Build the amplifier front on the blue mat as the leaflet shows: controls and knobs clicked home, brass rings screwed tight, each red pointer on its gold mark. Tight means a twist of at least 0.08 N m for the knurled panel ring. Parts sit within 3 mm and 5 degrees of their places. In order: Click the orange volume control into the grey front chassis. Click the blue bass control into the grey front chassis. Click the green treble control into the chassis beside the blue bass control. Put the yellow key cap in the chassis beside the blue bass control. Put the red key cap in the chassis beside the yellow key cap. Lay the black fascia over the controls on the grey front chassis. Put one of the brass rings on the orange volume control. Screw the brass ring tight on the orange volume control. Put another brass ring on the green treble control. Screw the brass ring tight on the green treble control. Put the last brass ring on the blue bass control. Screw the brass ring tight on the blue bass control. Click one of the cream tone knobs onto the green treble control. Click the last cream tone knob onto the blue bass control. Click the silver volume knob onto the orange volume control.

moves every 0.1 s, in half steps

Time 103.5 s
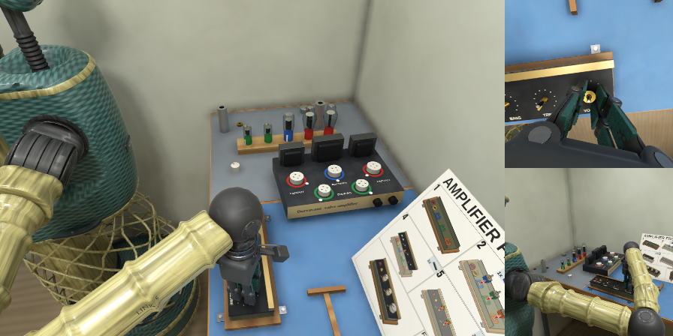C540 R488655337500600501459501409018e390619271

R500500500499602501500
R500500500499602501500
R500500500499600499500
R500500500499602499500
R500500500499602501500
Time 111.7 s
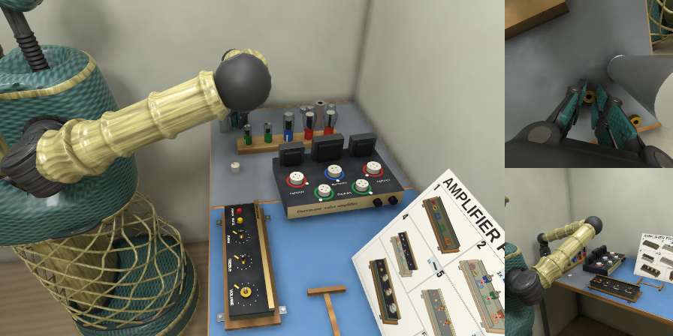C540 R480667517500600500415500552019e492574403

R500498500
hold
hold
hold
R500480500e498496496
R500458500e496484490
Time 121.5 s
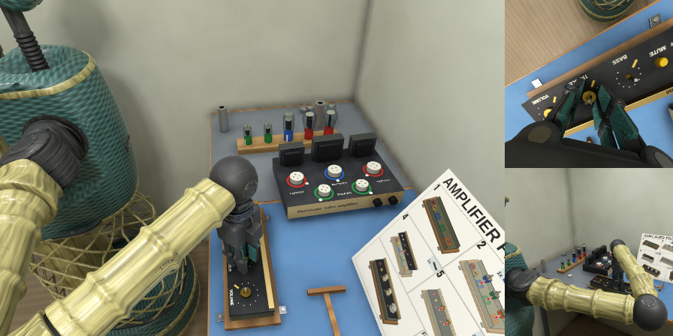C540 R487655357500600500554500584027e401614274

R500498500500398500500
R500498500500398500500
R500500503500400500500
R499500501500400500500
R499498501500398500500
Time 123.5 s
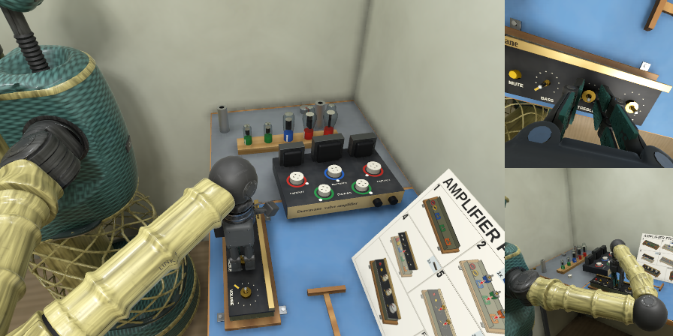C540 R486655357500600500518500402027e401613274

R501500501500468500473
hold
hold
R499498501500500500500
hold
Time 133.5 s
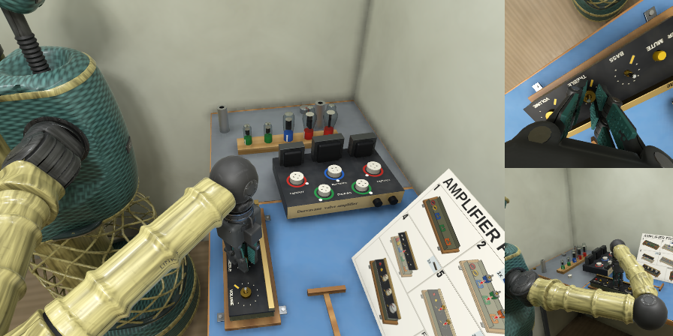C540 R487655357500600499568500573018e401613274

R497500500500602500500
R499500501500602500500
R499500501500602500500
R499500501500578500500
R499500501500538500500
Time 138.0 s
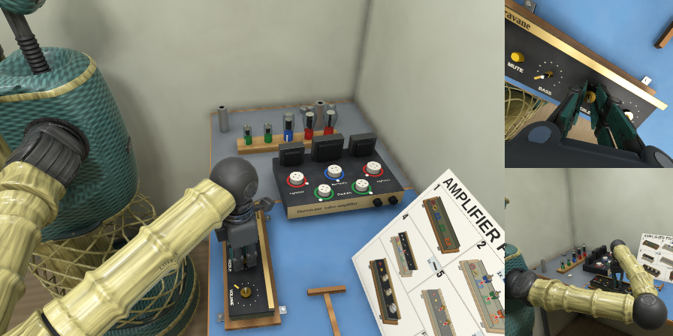C540 R487655357500600500532500405018e401612274

R499498501500570500500
R499498501500594500500
R499498501500600500500
R499498501500602500500
R499500501500602500500
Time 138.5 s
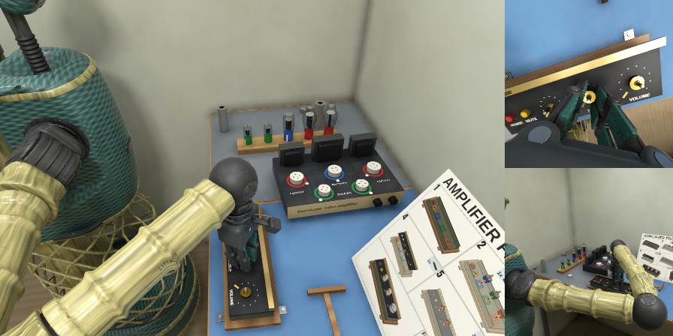C540 R487655357500600501443501418018e400612274

R500500500499602501500
R500500500499602501500
R500500500500602500500e501508499
R500500500500600500500
R500500500499604501500
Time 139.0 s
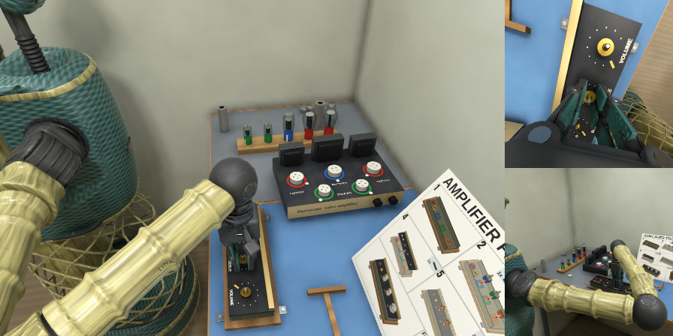C540 R487655357500600501400500501018e400613274

R499500501499604501500
R499500501499602501500
R499500499499602501500
R497500500499602501500
R497500500499602501500
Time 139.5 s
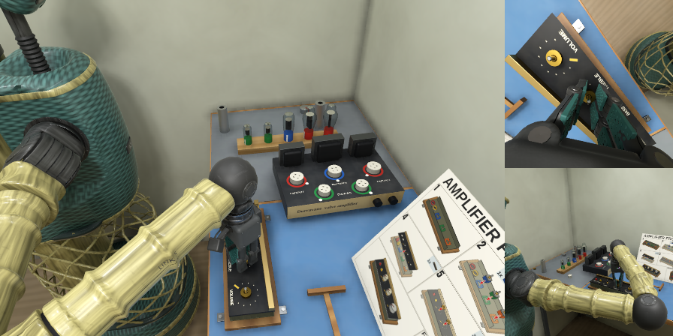C540 R487655357501600500445500584018e400612274

R499500501499602501500
R499500501500600500500
R497500500500602500500
R497500500500602500500
R497500500500602503500
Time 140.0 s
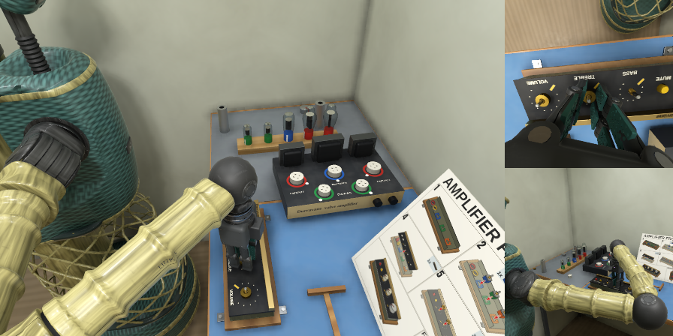C540 R487656357501600500539500592018e400612274

R499500501500602503500
R499500501500602500500
R499500501500602500500e500506497
R497500500500602500500
R497500500500604500500
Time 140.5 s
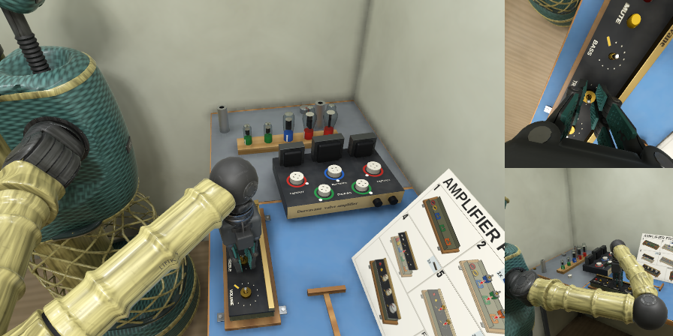C540 R487656357500600500598500519018e401612274

R499500501500590500500
R499500501500550500500
hold
R499500501500502500500
hold
R499500501500500500510
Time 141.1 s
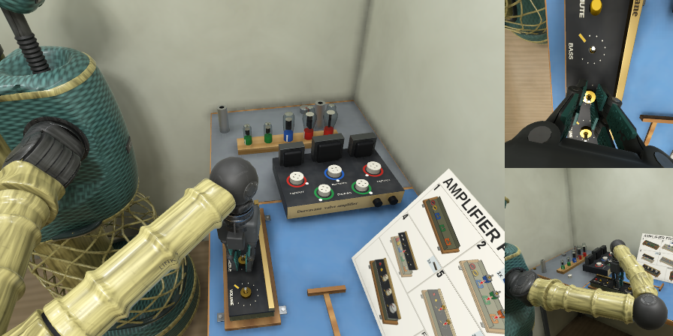C540 R487656357500600500599500487018e401612274

R499500501500500500509
hold
hold
R500498500500486500500
R500498500500448500500
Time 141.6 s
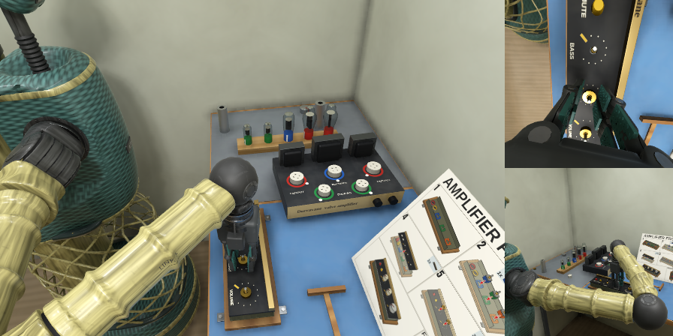C540 R487656357500600500600500491027e401612274

R499500501500414500500
R499500501500400500500
R501498501500400500500
R501498501500400500500
R499500501500398500500
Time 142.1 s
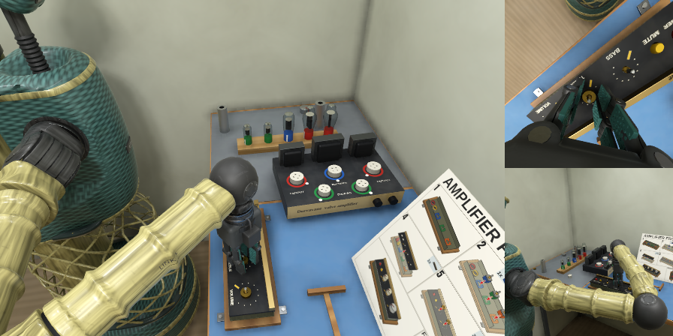C540 R487656357500600500568500573027e401612274

R499500501500398500500
R499498501500398500500
R501498501500398500500
R500498500500400500500
R499498501500398500500e501506499
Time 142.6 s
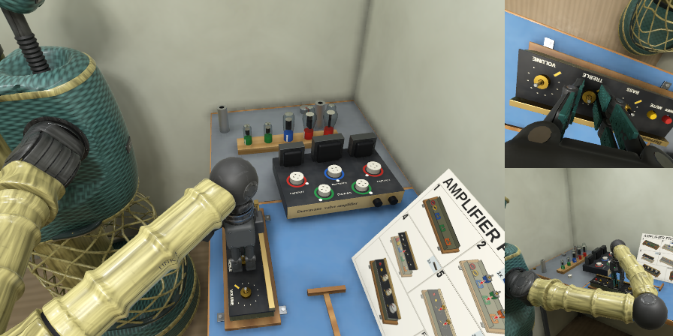C540 R487655357500600500478500597027e400612274

R499500501500398500500
R500502500500398500500
R501498501500398500500
R500498503500400500500
R499498501500400500500
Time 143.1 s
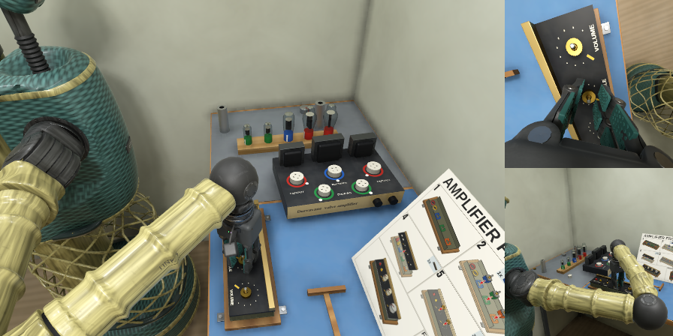C540 R487655357500600500407500536027e401612274

R499500501500400500500
R499500501501398499500
R500498500501398499500
R500498500500400500500
R500498503500398500500
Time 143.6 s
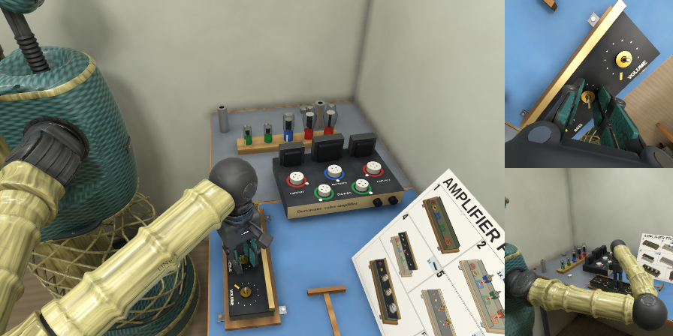C540 R487655357500600501413500451027e400612274

R500500503500398500500
R499500501500398500500
R500498500500400500500
R500498500500400500500e501506499
R499500501500402500500
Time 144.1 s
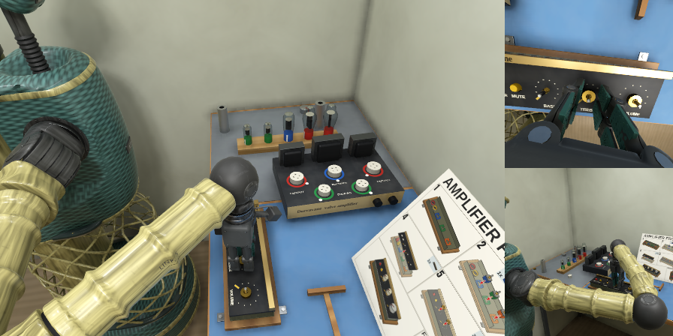C540 R487655357500600500501500400027e401612274

R499500501500432500500
R501498501500470500473
hold
hold
hold
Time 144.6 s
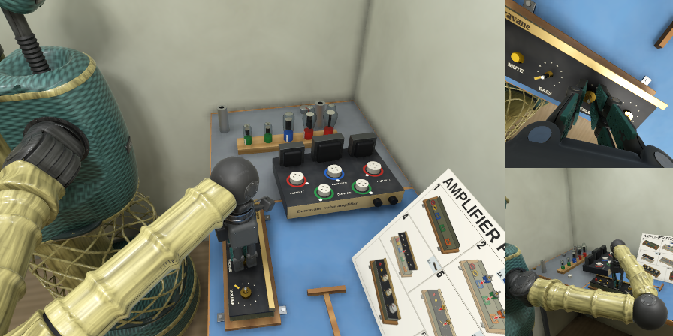C540 R487655357499600500532500405018e401613274

R499498501500504500500
R499498501500536500500
R499500501500576500500
R499500501500596500500
R499500501500602500500
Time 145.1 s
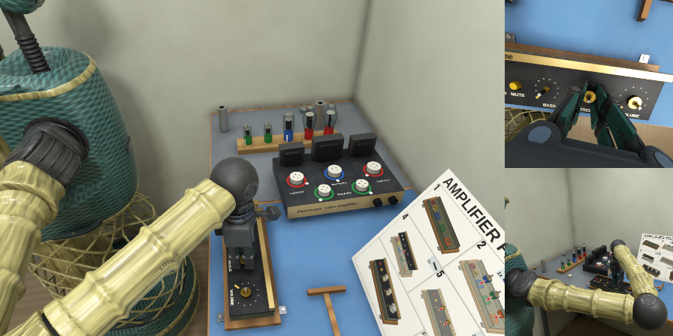C540 R487655357500600500494500400018e401613274

R499500501500602500500
R499500501500600500500
R499500501500602500500
R499500501499602501500
R499500501499602501500
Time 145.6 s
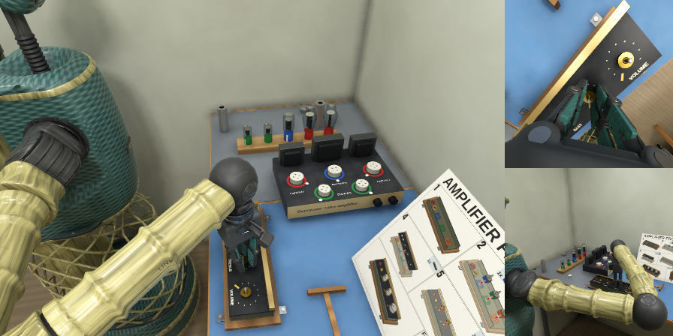C540 R487655357500600501409500458018e400612274

R499500501500602500500
R499500501500602500500
R499500501499602501500
R499500501499602501500
R499500501499602501500e503506497
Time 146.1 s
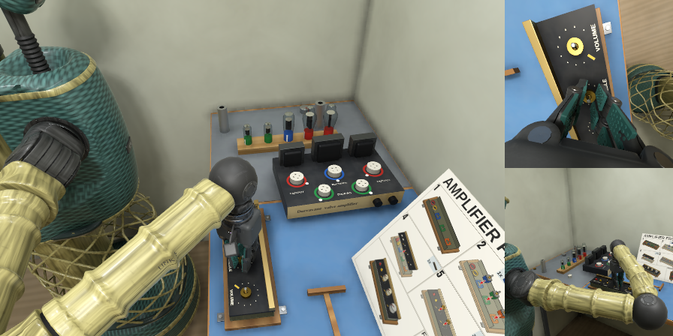C540 R487655357501600500415501552018e400612274

R499500501499600501500
R499500501500604500500
R499500501500604500500
R499500501499602501500
R499500501500600503500
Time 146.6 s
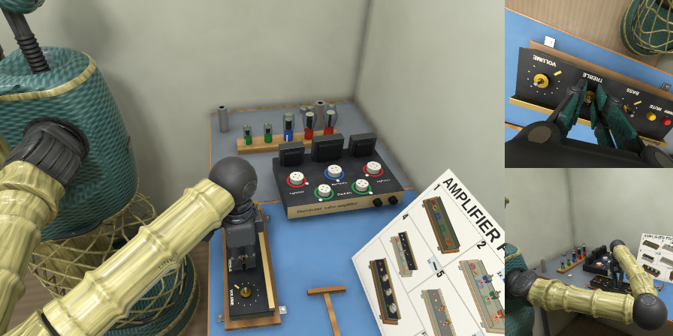C540 R487655357501600499495501600018e401612274

R499500501500602500500
R497500500500604500500
R499500501500602500500
R499500501500602500500
R499500501500602500500
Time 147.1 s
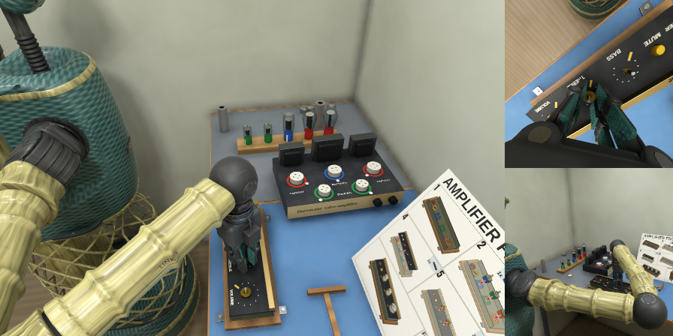C540 R487656357500600499574500568018e401612274

R499500501500602500500
R499500501500602500500
R499500501500586500500
R499500501500546500500
hold
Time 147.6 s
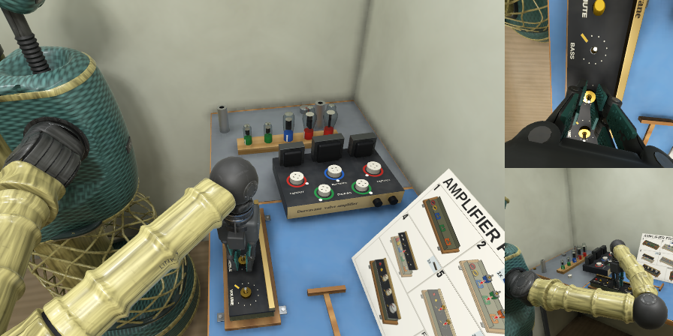C540 R487656357500600500600500490019e401612274

hold
R499500501501502501510
R499500501501502501509
R500500500500502500500
hold
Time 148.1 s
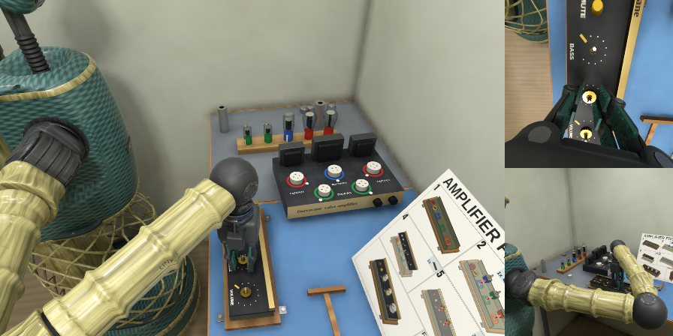C540 R487656357500600500599500488027e401612274

hold
R499498501
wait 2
R500480503
R500458506500500500503
R496440518e521490507
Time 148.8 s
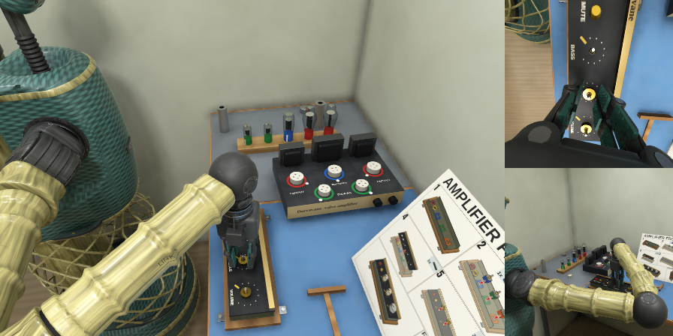C540 R487651357500600500599500487029e401611274

R495432537500496500500e531478511
R490438565499476501500e551462519
R487440592499452501500
R484456609500434503500
R483470619501420501500
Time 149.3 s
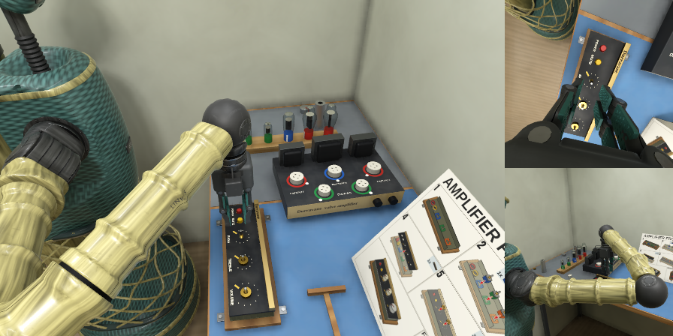C540 R484635377499600499598501520030e416600280

R482482621501410501500
R482490618500406503500e590452556
R483492614500404503500e591460562
R486494608501404501500e585464565
R484494601500404500500e581468569
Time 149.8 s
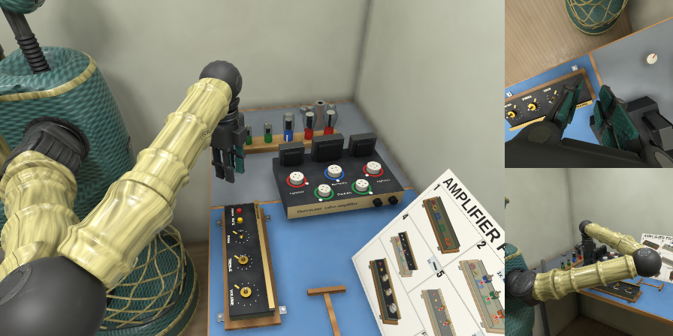C540 R479632408499600497547503588030e441586296

R485496599500402500500e578470572
R485496599499402501500e577474573
R485494594500406500500e571482573
R485494591500406500500e568488576
R487496589500404500500e565494576
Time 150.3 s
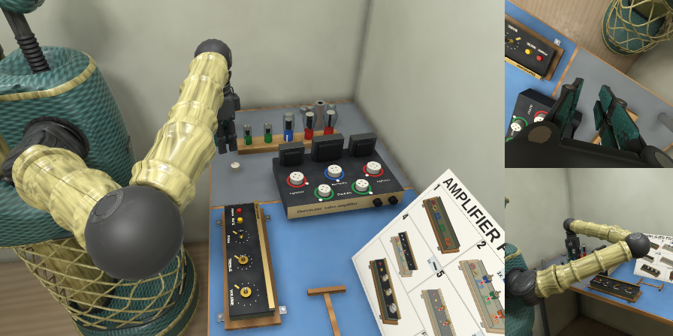C540 R475630434502600496458505591030e461580317

R487496592500404500500e563496579
R488494591500406500500e558498581
R487494592501404499500e556502584
R485496591501406499500e553508584
R487494592501406499500e550510587
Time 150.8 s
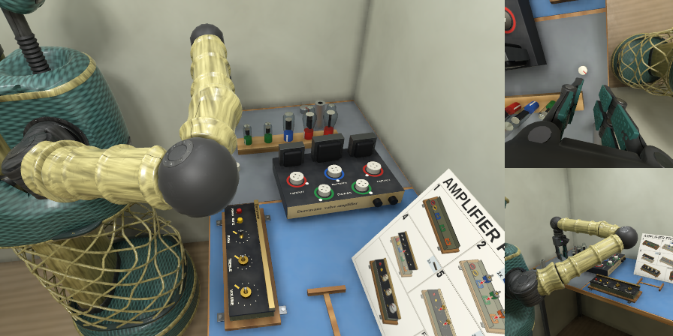C540 R471629459505600499402506521030e478579341

R487494595501404499500e547512589
R484494598501404499500e546518594
R485494599503406497500e542522595
R484496604503406497500e539524601
R481496609501406499500e535522608
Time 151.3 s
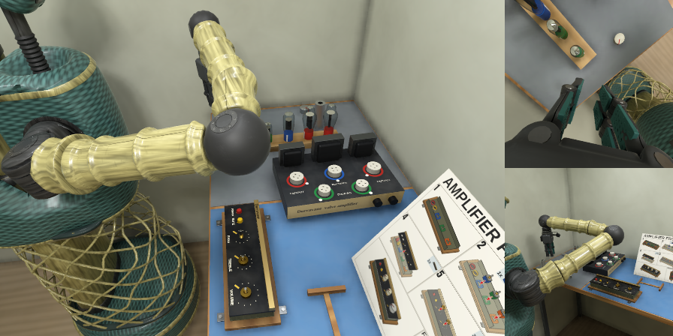C540 R467627487505600504424507435030e490584368

R483500616503406500500e531530615
R484504621504410498500e525534618
R484516615504422498500e518532614
R485524605503436500500e511530604
R491536585503454500500e507532579
